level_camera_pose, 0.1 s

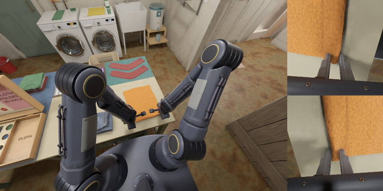R 124 720 325, -6 98 20, -28 -21 94, 17. L -90 721 259, -6 98 20, 27 21 -94, 17. Base. Head -16 56. Camera 1556, 0 83 56, 100 0 0
R531680331494598520472479594017 L477680315494598520527521406017 B500500500 E500500

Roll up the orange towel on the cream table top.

R531680331494598520472479594015 L478681314494598520527521406016
